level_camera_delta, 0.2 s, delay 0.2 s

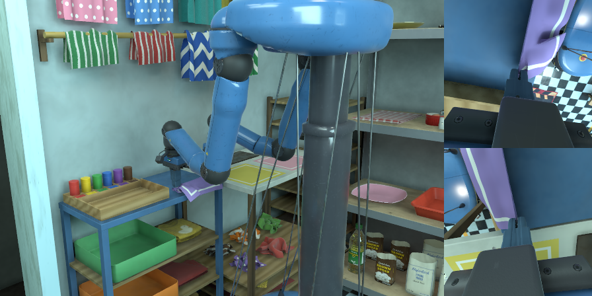R -48 548 1765, -9 100 -3, -73 -4 68, 2. L -190 547 1612, 3 100 9, 73 4 -68, 2. Base. Camera 1323, 0 24 97, 100 1 0

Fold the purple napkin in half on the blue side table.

R472514526481500479498 L472514526481500480501 B500500500
